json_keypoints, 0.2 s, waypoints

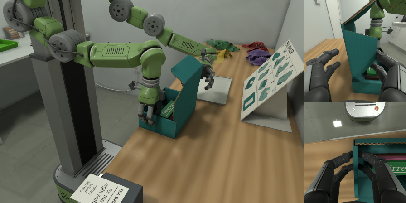R 449 -118 851, 0 0 -100, 0 100 0, 3, tips 19 -8 146, 18 10 146, -18 10 146, -18 -8 146. L 544 95 945, 8 -98 -16, -100 -7 -5, 85, tips 19 53 147, 18 -48 147, -18 -48 147, -18 49 146. Base. Camera 757 -691 1317, -40 76 -51, 88 48 2
{"right": {"points": [448.7, -118.2, 970.6, 448.8, -129.6, 850.6, 448.7, -107.0, 850.6], "thumb": [18.6, -8.2, 146.0], "index": [18.4, 10.4, 145.7], "middle": [-18.4, 10.3, 145.5], "ring": [-18.4, -8.4, 145.8]}, "left": {"points": [534.8, 213.2, 964.8, 492.1, 91.5, 942.2, 596.4, 98.9, 947.9], "thumb": [19.1, 52.6, 146.8], "index": [18.4, -48.0, 146.7], "middle": [-18.4, -47.7, 146.7], "ring": [-18.4, 48.6, 146.5]}, "base": [0.0, 0.0, 0.000]}

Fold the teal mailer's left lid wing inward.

{"right": {"points": [448.7, -118.3, 970.2, 448.8, -128.3, 850.2, 448.7, -108.3, 850.2], "thumb": [18.5, 19.9, 128.8], "index": [18.4, -28.9, 117.6], "middle": [-18.4, -29.0, 118.0], "ring": [-18.4, 30.6, 117.2]}, "left": {"points": [535.2, 242.8, 964.5, 493.9, 121.3, 941.8, 595.1, 128.5, 946.5], "thumb": [19.3, 49.5, 147.2], "index": [18.4, -48.3, 146.7], "middle": [-18.4, -47.9, 146.9], "ring": [-18.4, 48.2, 146.5]}, "base": [0.0, -0.1, 0.000]}
